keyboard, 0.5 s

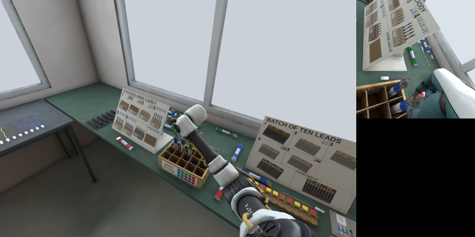R 40 519 613, 1 100 0, -23 0 97, 10, tips 15 30 124, 16 64 125, 6 45 63, -10 43 56, -21 39 54. Base. Head -40 32. Camera 1466, 1 55 83, 100 -2 0

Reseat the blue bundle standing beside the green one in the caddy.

> f10 s1 x10 thumb 0 -1 1 index -1 2 1
